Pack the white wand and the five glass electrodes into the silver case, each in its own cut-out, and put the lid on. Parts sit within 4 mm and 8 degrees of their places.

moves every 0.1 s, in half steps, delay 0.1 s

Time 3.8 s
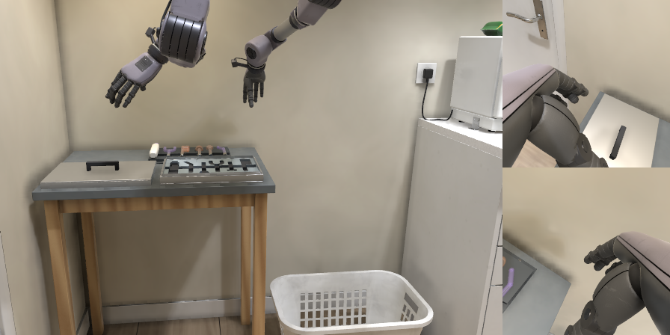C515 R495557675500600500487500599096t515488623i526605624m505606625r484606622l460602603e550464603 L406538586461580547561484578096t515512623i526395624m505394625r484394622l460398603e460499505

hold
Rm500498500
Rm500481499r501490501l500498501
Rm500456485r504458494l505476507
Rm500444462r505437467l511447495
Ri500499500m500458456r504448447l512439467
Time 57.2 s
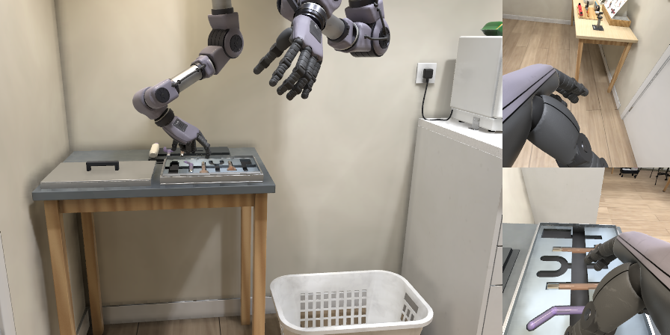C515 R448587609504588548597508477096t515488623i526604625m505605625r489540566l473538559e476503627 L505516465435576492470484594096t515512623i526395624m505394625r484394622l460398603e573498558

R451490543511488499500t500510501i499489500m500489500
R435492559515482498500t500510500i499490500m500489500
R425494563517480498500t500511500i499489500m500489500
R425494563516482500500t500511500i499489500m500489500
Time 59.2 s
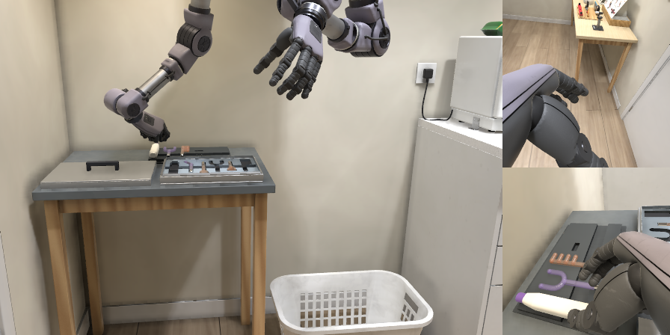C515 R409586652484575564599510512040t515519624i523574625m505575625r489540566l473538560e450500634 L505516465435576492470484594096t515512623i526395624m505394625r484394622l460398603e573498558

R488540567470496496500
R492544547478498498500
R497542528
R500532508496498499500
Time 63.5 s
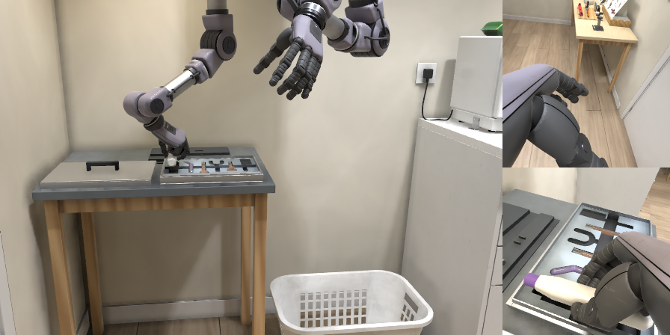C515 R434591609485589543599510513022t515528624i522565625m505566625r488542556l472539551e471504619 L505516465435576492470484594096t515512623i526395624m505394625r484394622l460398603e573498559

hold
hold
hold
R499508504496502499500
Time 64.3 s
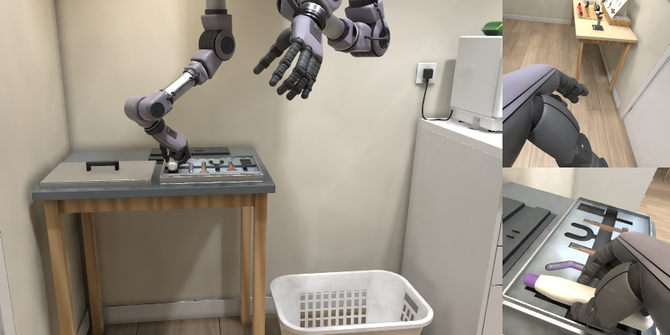C515 R434595609486590541599510511022t515528624i522565625m505566625r488542556l472539551e470504618 L505516465435576492470484594096t515512623i526395624m505394625r484394622l460398603e573498558

R500510500502500501500
R500510500504500501500
R501508498506500502500
R499508498508500502500
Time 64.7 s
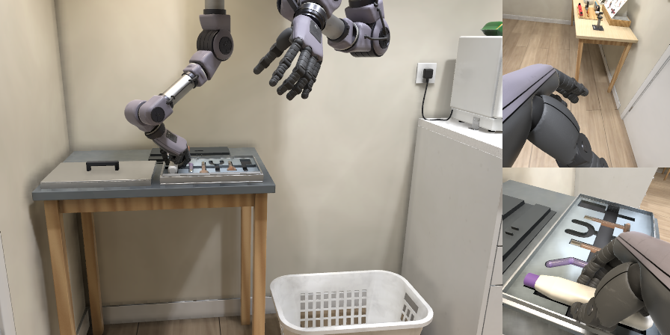C515 R434598609486589542599510511022t515528624i522565625m505566625r488542556l472539551e469505616 L505516465435576492470484594096t515512623i526395624m505394625r484394622l460398603e573498558

R499508498508500502500
R501504498
hold
hold
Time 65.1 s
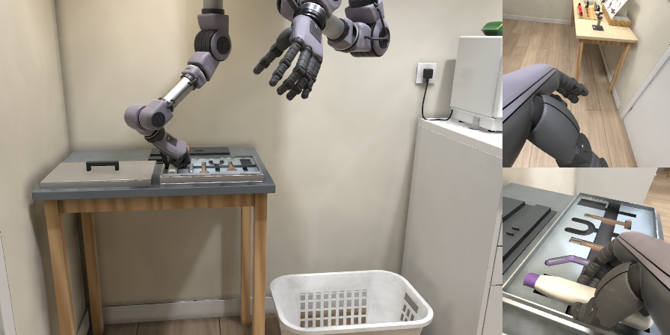C515 R434599608485587546599511512022t515528624i522565625m505566625r488542556l472539551e467505613 L505516465435576492470484594096t515512623i526395624m505394625r484394622l460398603e573498558

R500500500t502512497i499492498m500494498r500501500l500501500
Rt501504499i500497499m500498499
R500500500t500499500i500501500m500501500r500499500l500499500
Rr500499500l500499500
Ri500501500m500501500
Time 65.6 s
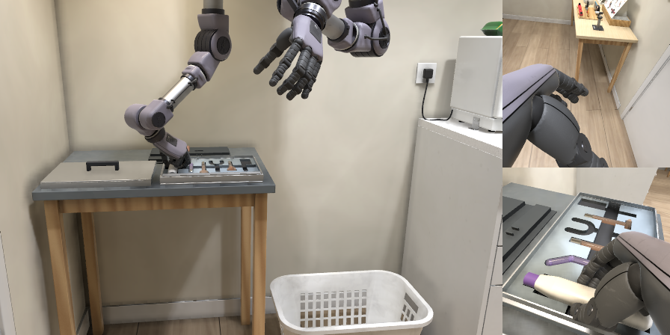C515 R434599609485587546599511512024t515527624i522565625m505567625r488542556l472540551e467505613 L505516465435576492470484594096t515512623i526395624m505394625r484394622l460398603e573498558

Rt500499500i500501500m500501500
Rt500497500i500503500m500503500
Rt500496500
R500500500t500496500
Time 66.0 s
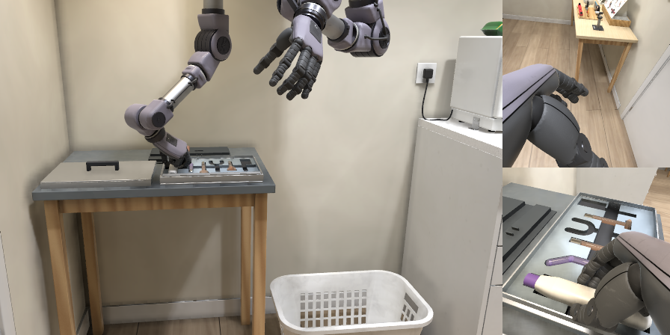C515 R434599609485587546599511512027t515526624i522567626m505569625r488542556l472539551e467505613 L505516465435576492470484594096t515512623i526395624m505394625r484394622l460398603e573498558

Rt500496500m500499500
Rt500496500
R500500500t500496500
Rt500495501
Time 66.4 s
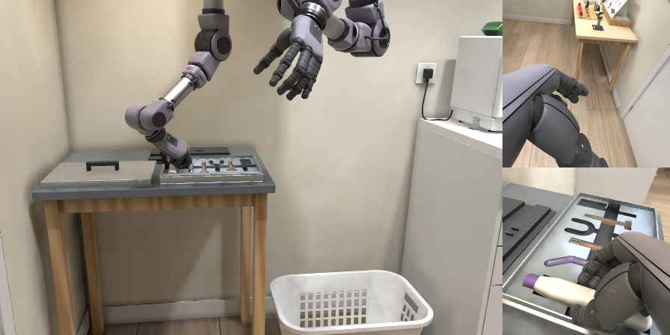C515 R435599609485587546599511512029t515525624i522569626m505570625r488542556l472539551e467505613 L505516465435576492470484594096t515512623i526395624m505394625r484394622l460398603e573498558

hold
R498496499
R498488499t499496500
R498476499
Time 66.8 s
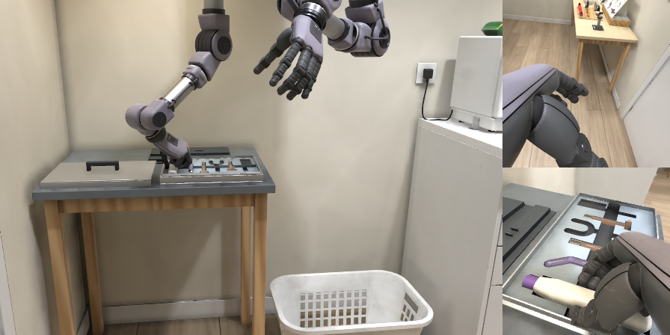C515 R435599609485587546599511512031t515523624i522569626m505569625r488542556l472539551e468505613 L505516465435576492470484594096t515512623i526395624m505394625r484394622l460398603e573498558

R499456502t499497500
R501442502t500501500i500501500m500501500r500499503l500499502
R501448502502500499500t500503500r500499505l500499505
R500464500r500499507l500498505
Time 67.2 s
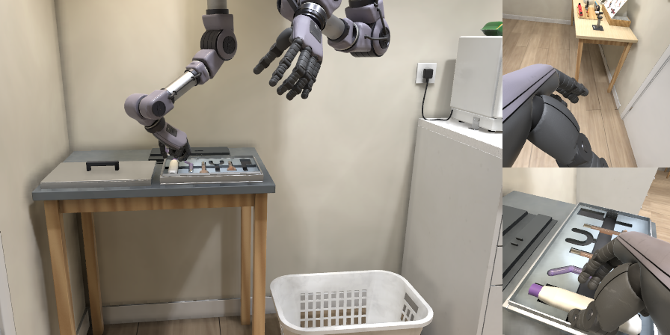C515 R435590609485588546599511512034t515520624i522569626m505569625r488541557l473539551e472504618 L505516465435576492470484594096t515512623i526395624m505394625r484394622l460398603e573498558

R500482500r500499506l500499505
Rr500500505l500500504
R500500500
hold
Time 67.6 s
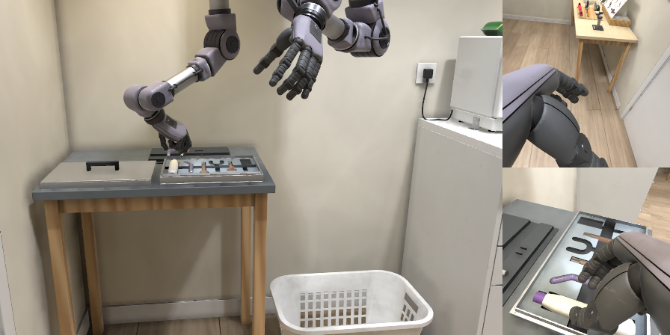C515 R435585609485587546599510512032t515523624i523570626m505570625r489540564l473537558e474504619 L505516465435576492470484594096t515512623i526395624m505394625r484394622l460398603e573498558

hold
Rt500497501i500505501m500497498
Rt500486502i501517502m500484487
Rt500474501i502527501m500474468
Rt501470498i503527498m500478458
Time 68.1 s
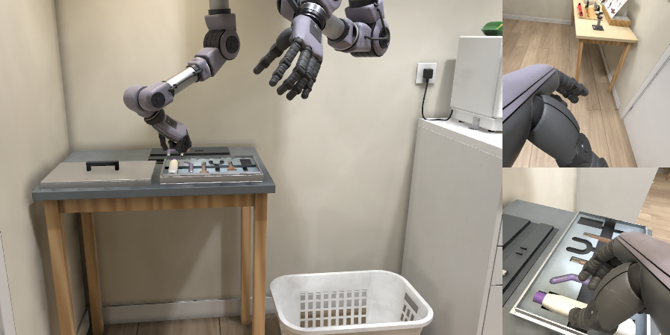C515 R435585609485587547599510512037t515519625i523576627m505565621r489540566l473538559e474504619 L505516465435576492470484594096t515512623i526395624m505394625r484394622l460398603e573498558

Rt501478497i502518497m500489468
Rm500500483
Rt500496499m500500492
Rm500500495
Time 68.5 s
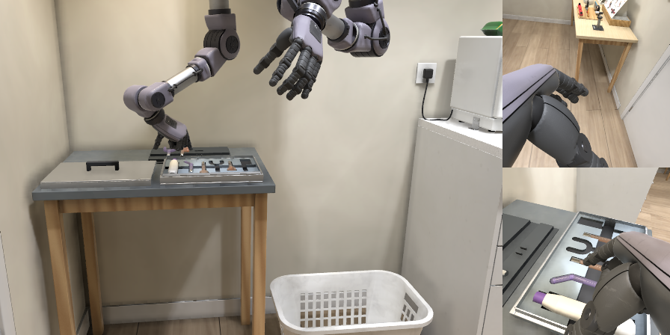C515 R435585609485587547599510512069t515489623i526602625m505543579r489540566l473538559e474504619 L505516465435576492470484594096t515512623i526395624m505394625r484394622l460398603e573498558

R499498502t500501500i500498500
R494492513502504501500t500504501i500495500m500500499
R490486530508508502500t499508501i499492500
R479486556514514504500t499510501i499493499
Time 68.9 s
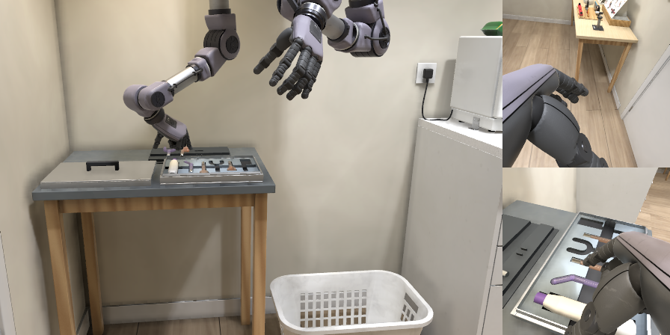C515 R434584610486587547599510511066t515490623i525599627m505543574r489540566l473538559e473504620 L505516465435576492470484594096t515512623i526395624m505394625r484394622l460398603e573498558

R473492580520520503500t500511500
R466498590522522504500t500510496i499495497
R466504590522524504500t500511491i499493493
R467514586520522501500t500511487i499490489
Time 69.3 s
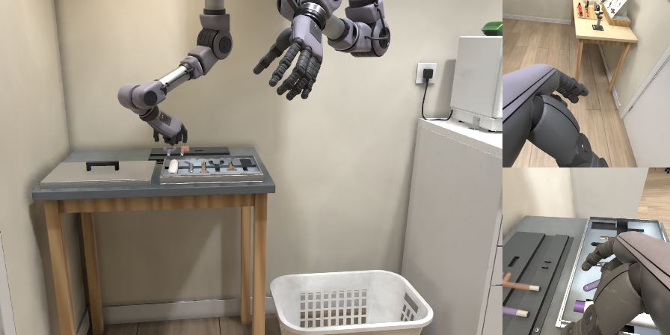C515 R429582626490580560599512500049t515503624i524590625m505543574r489540566l473538559e466503630 L505516465435575492470484594096t515512623i526395624m505394625r484394622l460398603e573498558

R472524575518518501500t500510487i499490486
R481528549512512501500t500510492i499491491
R492526521506506502500t500510496i499491495
R498516506t500510499i499490499
